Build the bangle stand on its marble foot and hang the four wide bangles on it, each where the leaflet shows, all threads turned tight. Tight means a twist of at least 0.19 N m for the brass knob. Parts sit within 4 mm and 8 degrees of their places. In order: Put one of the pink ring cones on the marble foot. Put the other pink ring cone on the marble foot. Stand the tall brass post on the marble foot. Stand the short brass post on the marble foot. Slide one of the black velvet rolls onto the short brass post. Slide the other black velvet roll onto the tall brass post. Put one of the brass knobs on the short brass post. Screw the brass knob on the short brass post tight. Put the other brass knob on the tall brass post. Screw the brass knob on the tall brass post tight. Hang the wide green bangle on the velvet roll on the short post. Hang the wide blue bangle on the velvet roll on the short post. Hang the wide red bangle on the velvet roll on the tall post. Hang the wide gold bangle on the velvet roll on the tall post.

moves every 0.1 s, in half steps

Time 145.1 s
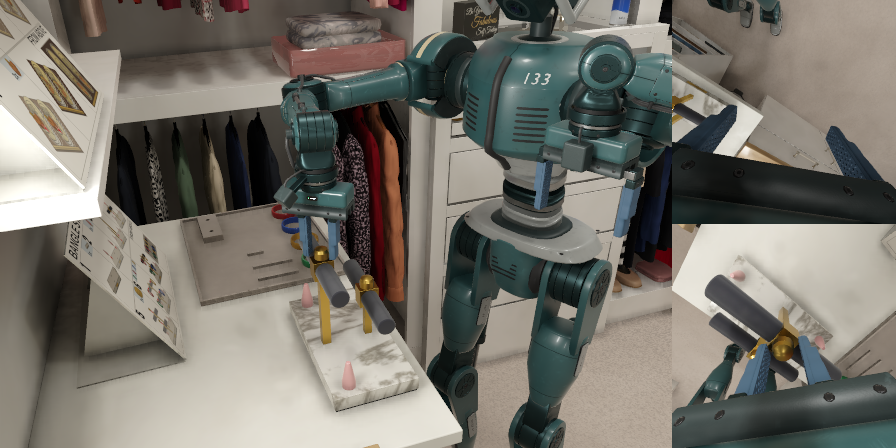C527 R491625465500600500403500523036e483579539 L586598435500600500565500424110e655562412

R500500500500474500500
hold
hold
R500500500500502500464
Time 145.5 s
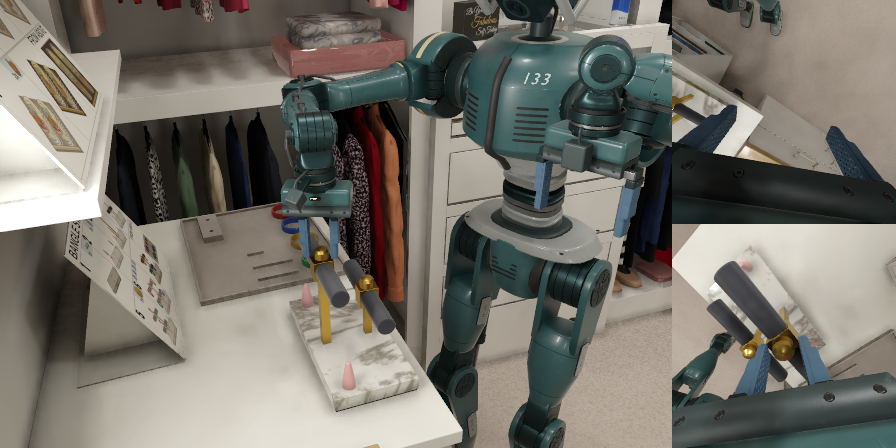C527 R491625465500600500401500512036e483579539 L586598435500600500565500424110e655562412

hold
R500500500500500500500
hold
hold
hold
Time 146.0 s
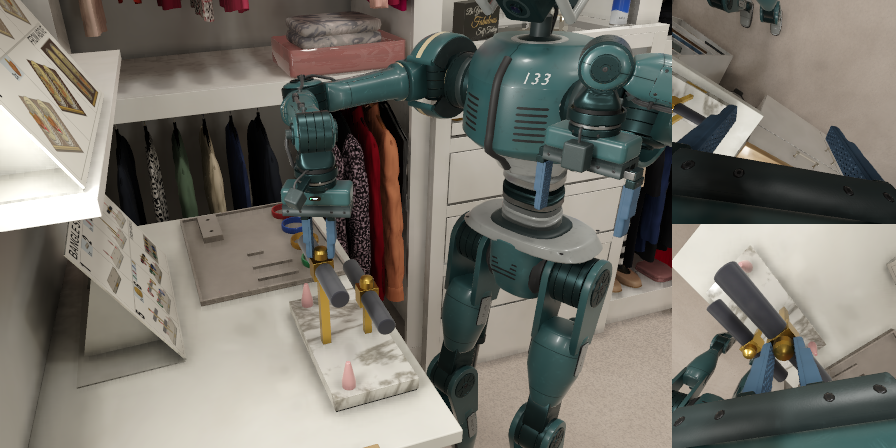C527 R491625465500600500401500512025e483579539 L586598435500600500565500424110e655562412

R500500500500546500500
R500500500500590500500e500498500
R500500500500608500500
R500500500500610500500
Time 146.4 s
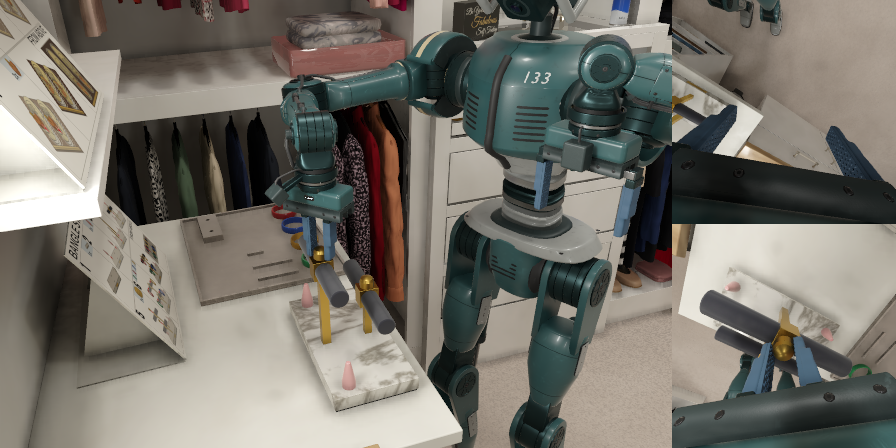C527 R491625465500600500420500560025e483579539 L586598435500600500565500424110e655562412

R500500500500612500500
R500500500500612502500e500498500
R500500500500610502500
R498500500500612500500
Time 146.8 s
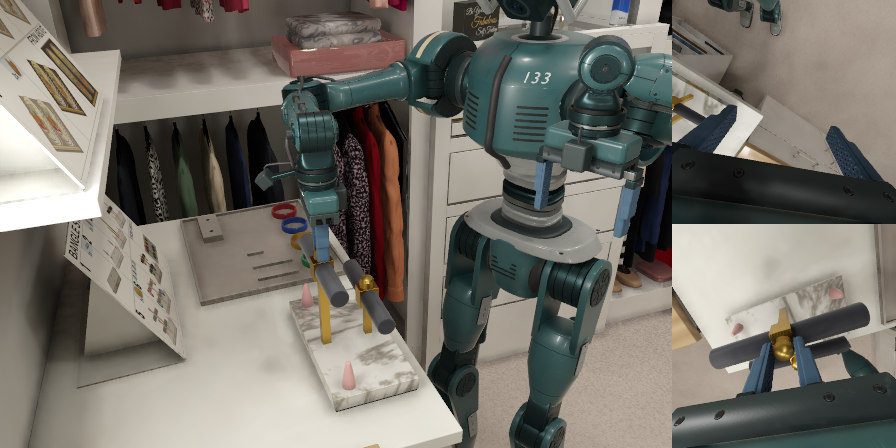C527 R492625465500600500489500599025e483580539 L586598435500600500565500424110e655562412

R498500500500612500500
R500500500500610500500
R500500500502612502500e502500498
R500500500502610500500
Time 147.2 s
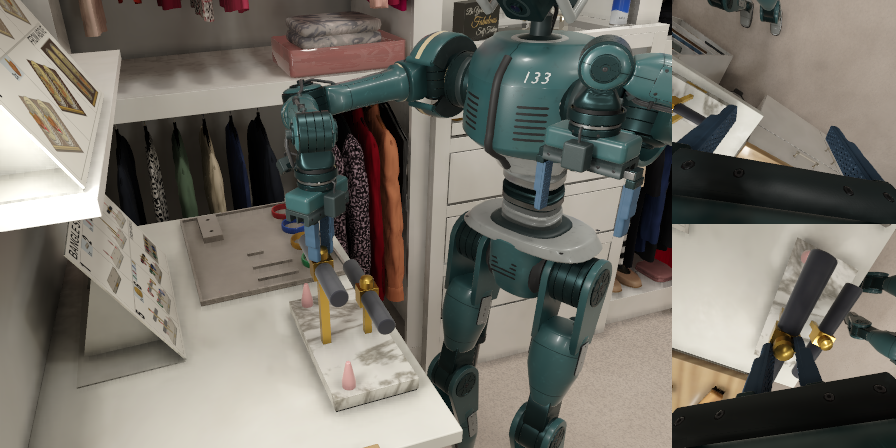C527 R491625465500600500566500575025e484581538 L586598435500600500565500424110e655562412

R500500500500610500500
R500500500500612500500
R500500500500612500500e502502498
R500500500500610500500
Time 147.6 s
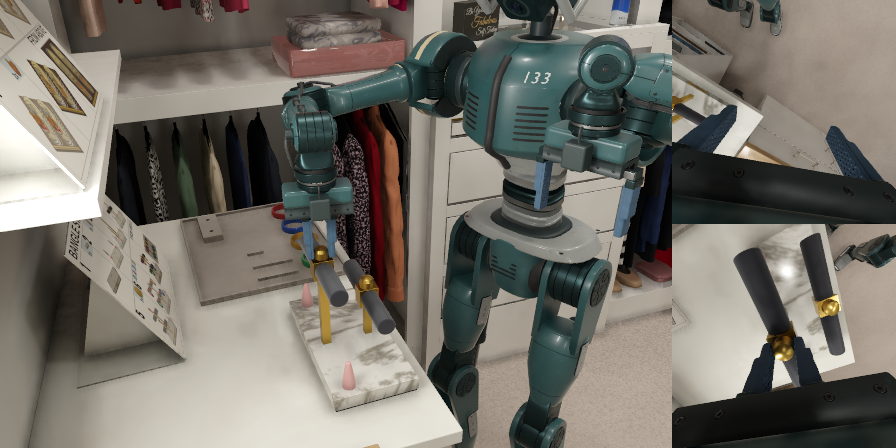C527 R491625465500600500600500505025e484583538 L586598435500600500565500424110e655562412

R500500500500612502500
R500500500500612502500
R498500500500612500500e502502498
R498500500500612500500
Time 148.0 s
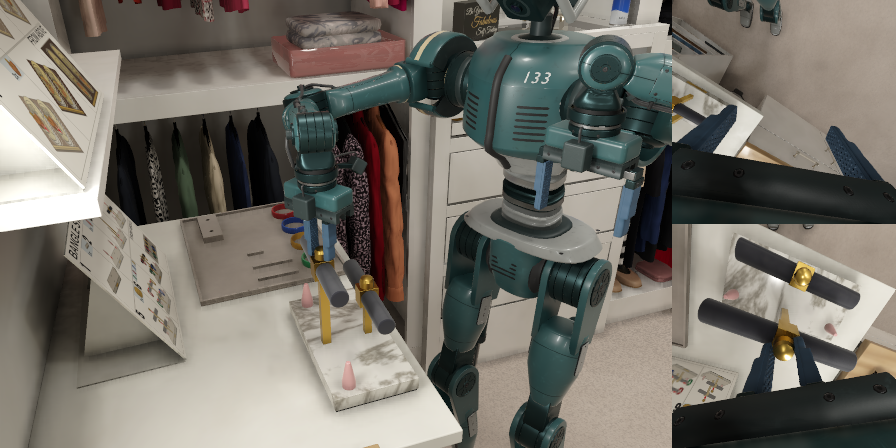C527 R491625464500600500572499431025e484584538 L586598435500600500565500424110e655562412

R500500500500612500500
R500498500502610502500
R500498500502610502500
R500498502500610500500e500502500
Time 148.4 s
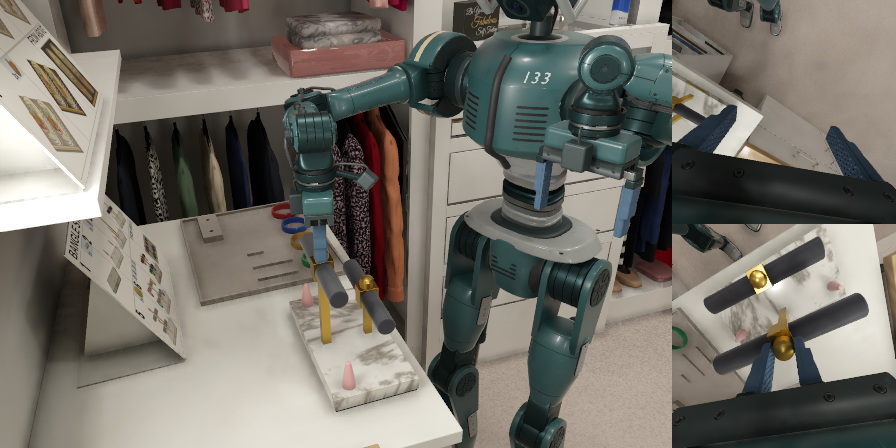C527 R491625464500600500497500400025e485586538 L586598435500600500565500424110e655562412

R500498502500610500500
R500498500500610500500
R500498500502612500500
R500498500502604500511e502502498
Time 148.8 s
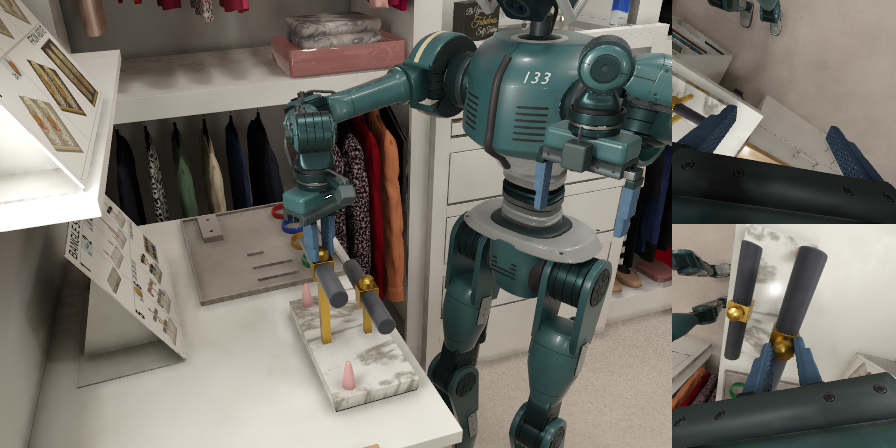C527 R491625464501600500425500434025e485588538 L586598435500600500565500424110e655562412

R502498500500564500500
R502498500500524500500
hold
R500502500500492500500
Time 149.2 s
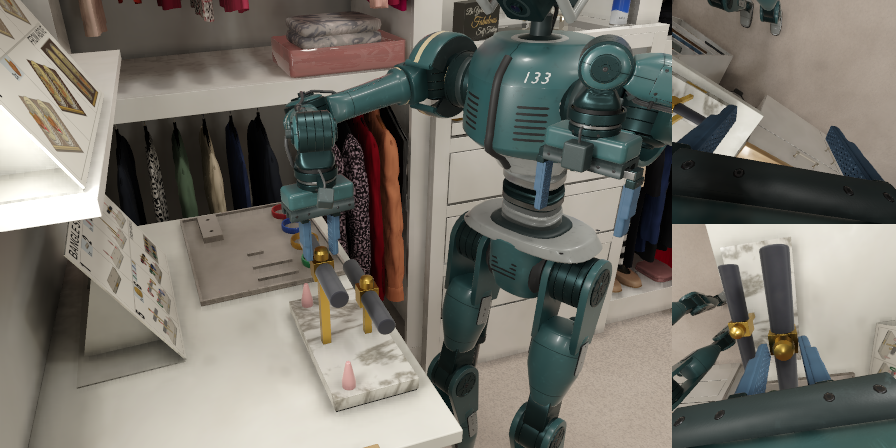C527 R491625464501600499409500458036e485587537 L586598435500600500565500424110e655562412

R500502500500454500500
R500500502500414500500
R500500500500394500500
R500500500500390500500
